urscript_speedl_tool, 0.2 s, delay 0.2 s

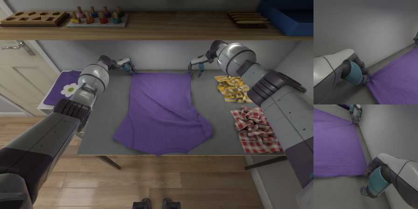R 301 647 759, 9 99 -8, -78 12 62, 40, tips 21 27 153, 30 88 155, 6 88 155. L -187 661 804, 49 87 7, -30 24 -92, 0, tips 19 -48 154, 32 -61 155, 6 -63 156. Base. Head 0 54. Camera 1488, 0 81 58, 100 0 0

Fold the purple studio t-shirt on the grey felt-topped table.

speedl(in_tool([-0.002, -0.017, -0.023, 0.00, 0.00, 0.00]), a=5) # right
rq_move(169) # right
set_thumb([0.000, 0.000, 0.000]) # right
set_index([0.000, 0.000, 0.000]) # right
set_middle([0.000, 0.000, 0.000]) # right
speedl(in_tool([0.000, 0.000, 0.000, 0.00, 0.00, 0.00]), a=5) # left
rq_move(255) # left
set_thumb([0.000, 0.000, 0.000]) # left
set_index([0.000, 0.000, 0.000]) # left
set_middle([0.000, 0.000, 0.000]) # left
set_base([0.000, 0.000, 0.00])
set_head([0.00, 0.00])
